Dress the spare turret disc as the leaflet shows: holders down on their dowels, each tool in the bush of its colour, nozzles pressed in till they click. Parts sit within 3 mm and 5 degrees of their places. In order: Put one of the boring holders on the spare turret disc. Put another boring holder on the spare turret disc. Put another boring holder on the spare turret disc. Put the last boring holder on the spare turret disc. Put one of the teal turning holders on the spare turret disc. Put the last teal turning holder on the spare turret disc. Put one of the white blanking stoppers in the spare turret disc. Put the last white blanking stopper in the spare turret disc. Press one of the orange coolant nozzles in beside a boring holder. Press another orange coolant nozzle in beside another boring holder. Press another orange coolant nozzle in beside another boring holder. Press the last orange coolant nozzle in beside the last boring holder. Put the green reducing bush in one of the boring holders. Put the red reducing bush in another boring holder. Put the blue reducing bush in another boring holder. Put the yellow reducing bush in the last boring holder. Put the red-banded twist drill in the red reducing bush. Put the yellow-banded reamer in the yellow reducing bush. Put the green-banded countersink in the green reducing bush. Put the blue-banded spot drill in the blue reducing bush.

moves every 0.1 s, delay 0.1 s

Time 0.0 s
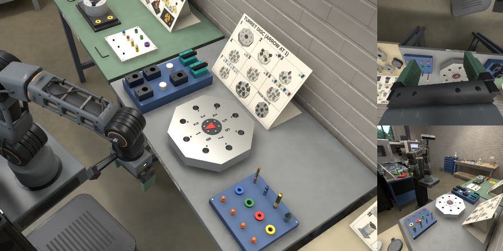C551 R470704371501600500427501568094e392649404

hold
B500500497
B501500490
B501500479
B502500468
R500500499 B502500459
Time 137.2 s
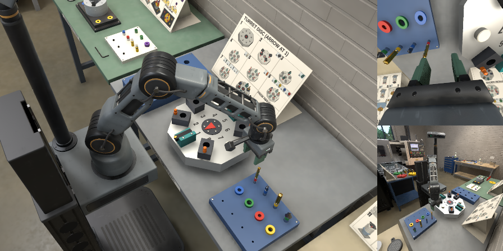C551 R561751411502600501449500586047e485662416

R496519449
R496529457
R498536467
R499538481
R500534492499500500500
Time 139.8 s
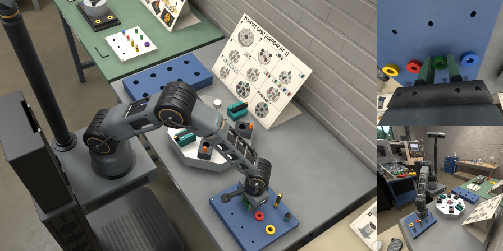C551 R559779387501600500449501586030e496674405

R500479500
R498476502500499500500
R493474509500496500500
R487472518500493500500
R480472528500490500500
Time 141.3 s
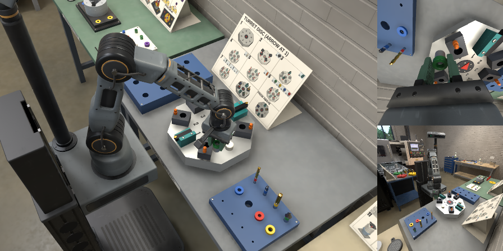C551 R529745427502600499413502549030e457649423

R487517518500493501500
R494518509
R498513503
R499506500
R500502500
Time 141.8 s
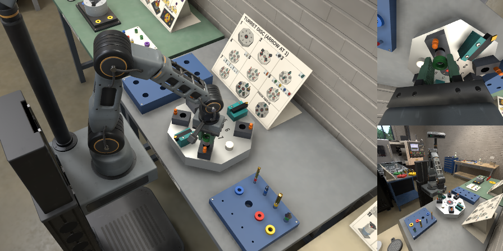C551 R523751436501600500408501539030e456649425

hold
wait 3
R500501500
R501503500
R500505500
R500505500
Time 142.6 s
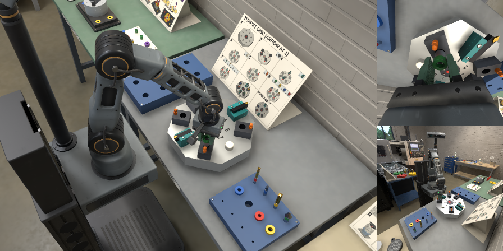C551 R523753436501600500408501539030e457649425

R500505500
R500505500
R500506500
R500505500
R500505500
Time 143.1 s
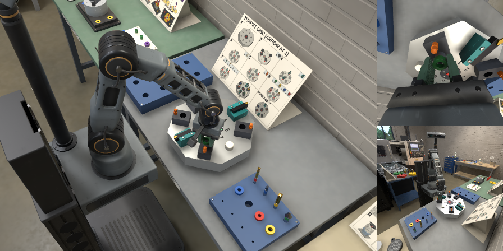C551 R523756436501600500408501539030e459650425

R500505500
R500506500
R500506500
R500505500
R500505500
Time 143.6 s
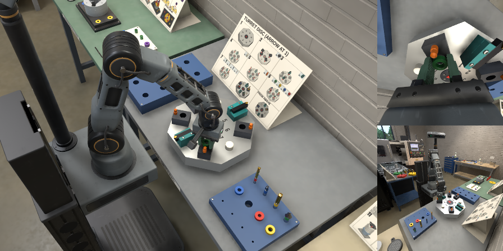C551 R523759436501600500408501539030e462651425

R500504500
hold
hold
R500501500500500500514
R500500500500500500512
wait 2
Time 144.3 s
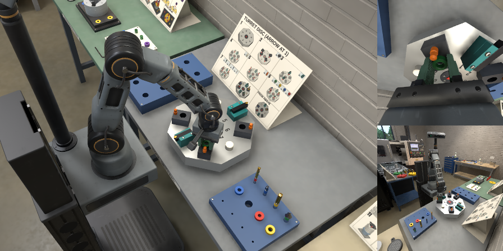C551 R523760436501600500408501539034e463651426

hold
hold
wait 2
R500492500
R501484499500500500505
R505477492500502500500
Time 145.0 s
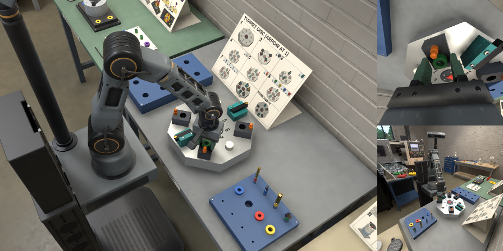C551 R523758436501600500408501539042e462651425

R511476484500505500500
R520485472500508500500
R527498463500511500500
R530509459500512501500
R530514459500512500500
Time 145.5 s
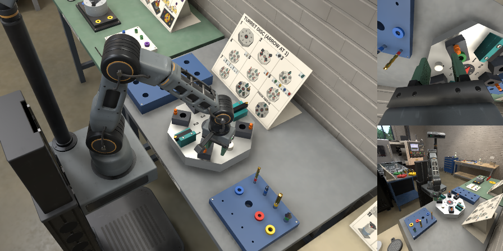C551 R533751422501600500414501551047e462650422

R530516459500512500500
R530517459499513499500
R529518459499513499500
R529517460499512500500
R529517460500512500500
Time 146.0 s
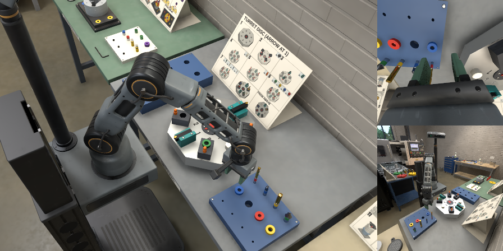C551 R548760401501600500428500570047e479658414

R530518460500512499500
R528518461500512499500
R527518464499511500500
R522518470499509500500
R516518478499507499500
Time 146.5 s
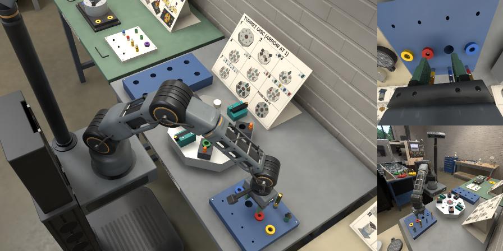C551 R563769380500600500444500583047e493672404

R510515487500504499500
R505512494
R502507498
hold
hold
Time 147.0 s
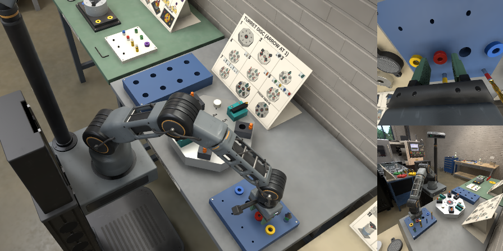C551 R566775375501600500448500586047e499679399

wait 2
R500505500
R499510500500501500460
R499512500500501500460
R500509500500500500460
R500505500
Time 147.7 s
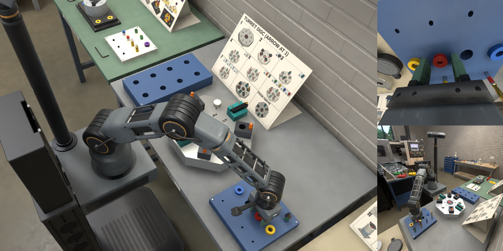C551 R566778375501600500449501586046e500680399

R500502500500500500463
hold
hold
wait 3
R500493500
R500485500
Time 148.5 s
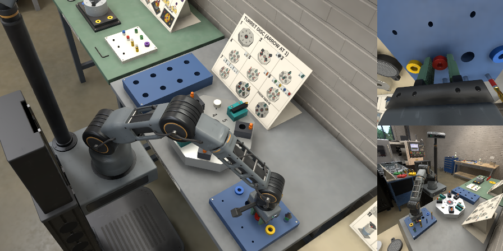C551 R566779375501600500449500586030e500681399

R500477501
R498473504
R492470513500502500500
R484470523500505500500
R476474534500507500500
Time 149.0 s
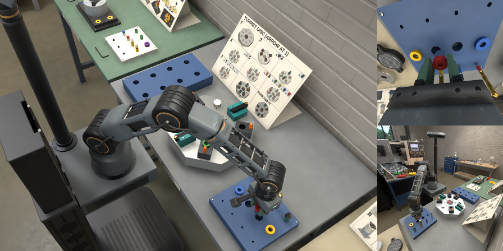C551 R564766379501600500451501587030e495674402

R472479541500507500500
R470483544500508501500
R469485545500509501500
R469487545500509501500
R469487545501508500500
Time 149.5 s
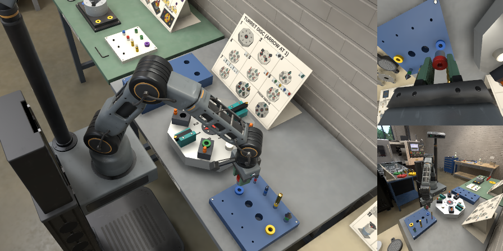C551 R549756401501600499464501593030e481659413

R469486546501508500500
R469486546501509500500
R469487545500509501500
R469487545500508501500
R469486545501508500500
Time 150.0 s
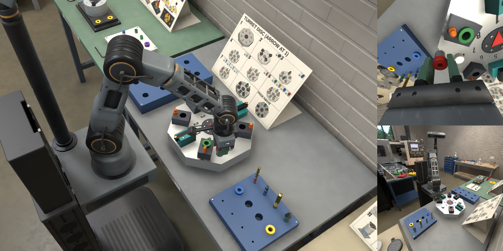C551 R532749425501600499479501598030e463651422

R469486546501509500500
R469486546501509501500
R469487545501509501500
R469489545500509500500
R469492546500508500500
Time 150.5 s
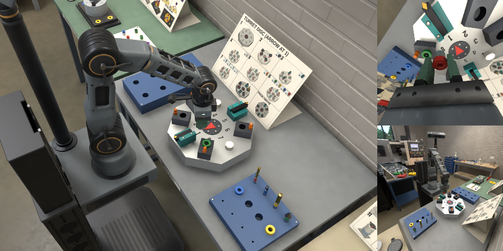C551 R516742450502600500495500600030e448648425

R470500545501508501500
R472509541501508501500
R480520530501506500500
R488526518501503500500
R495523508
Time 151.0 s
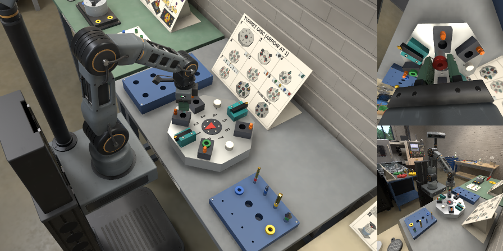C551 R502746470502600500508500600030e445648426

R499515503
R500507500
hold
R500500500
hold
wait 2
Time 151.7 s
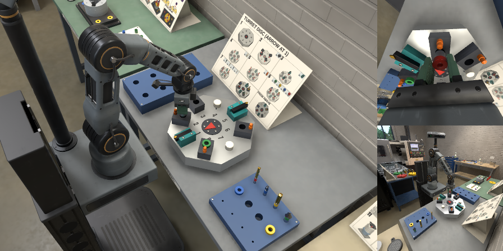C551 R501752471501600501509499600030e449648429

R500500500
R501502500
R501503500499501500500
R500504500
R499505500500500500500
R500505500
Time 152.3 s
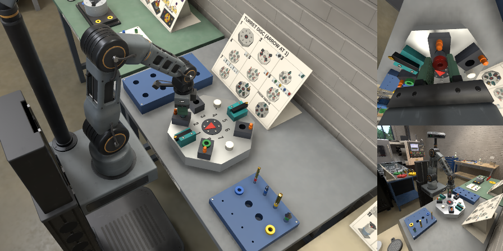C551 R501754471501600500509500600030e451649431

R500505500
R500506500
R500506500
R500505500
R500505500
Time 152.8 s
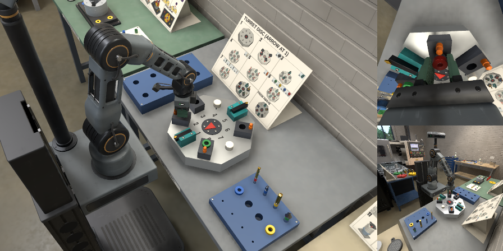C551 R501757471501600500509500600030e452649432

R500505500
R500505500
R500505500
R500505500
R500504500
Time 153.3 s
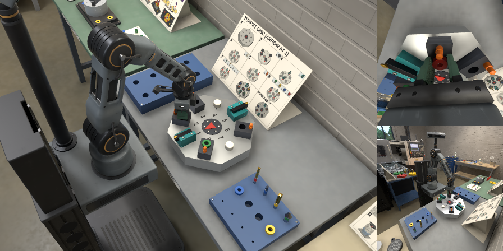C551 R501760471501600500509500600030e454649433

hold
hold
R500501500500500500514
R500500500500500500512
hold
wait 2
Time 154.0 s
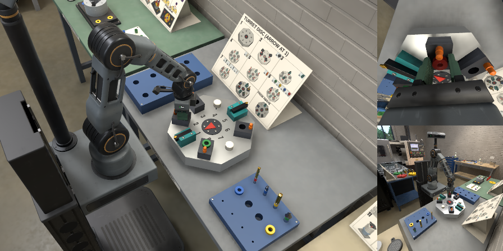C551 R501760471501600500509499600044e454650434

hold
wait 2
R500492500
R501482499500500500505
R505472493500499500500
R511466485500498500500
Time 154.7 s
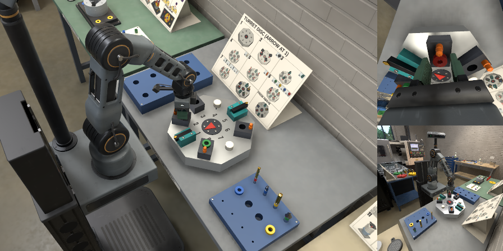C551 R501756471501600500509499600042e452649432

R520473472500496500500
R527485462500494500500
R532497456499493500500
R532505454499493500500
R532510454499493500500
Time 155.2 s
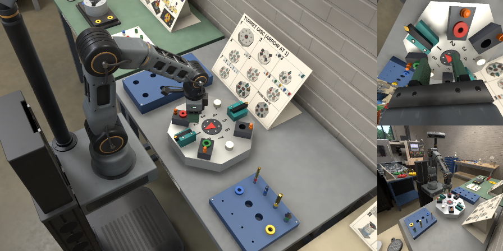C551 R514746452501600500499500600047e450648426

R532512454499493500500
R533512454500493500500
R532512454500493500500
R532512454499493500500
R532513455499493499500
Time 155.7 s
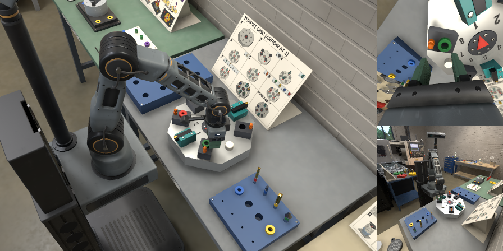C551 R530751430501600501488499599047e461650424

R532516455499493499500
R531519456499493500500
R529525459499494500500
R525531464499495500500
R518534474500496499500
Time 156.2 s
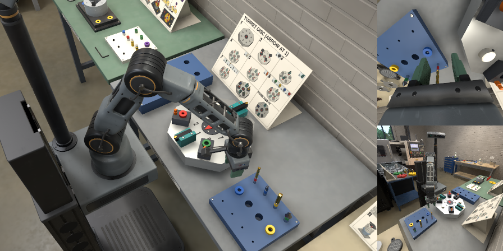C551 R547761405501600500474500597047e483661414

R511533485500497499500
R505525493
R502517498
hold
R500503500
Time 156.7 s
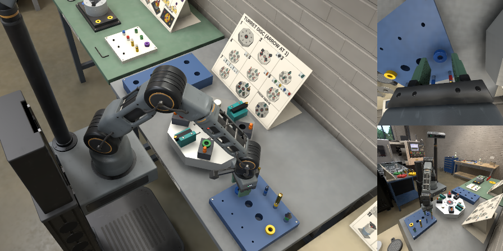C551 R552774399501600500471500596047e490666411

hold
hold
hold
R500505500
R500511500500500500460
R500512500500500500460
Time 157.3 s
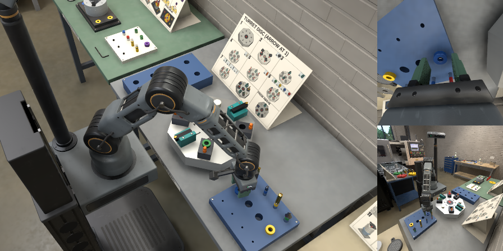C551 R552775399501600500471501596047e491667411

R499509500500500500460
R499505500500500500460
R500502500500500500465
hold
hold
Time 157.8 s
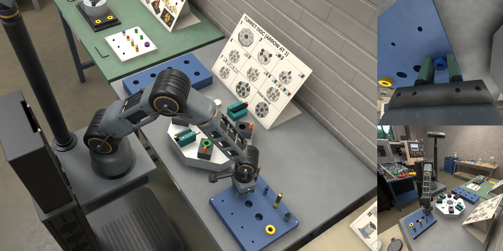C551 R552779399501600500471500596030e492669411

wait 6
R500494500
R500486500
R500479501
R500474502500501500500
R497469508500503500500
R493466516500506500500
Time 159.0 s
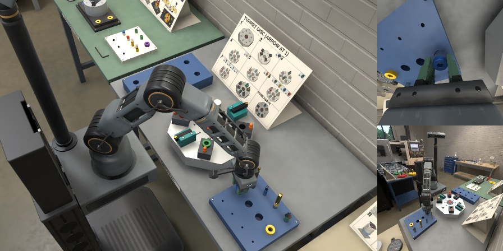C551 R552771399501600500472501596030e488665412

R488468528500510500500
R484472539500514501500
R482479545500517501500
R480484547500518500500
R480487548501518500500
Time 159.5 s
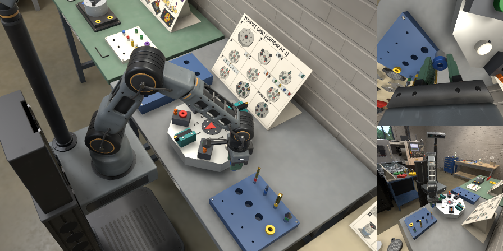C551 R545756416501600499492501600030e476656420

R480488548501518500500
R480490548501518500500
R479490549500518500500
R479489549500518500500
R480489549501519500500
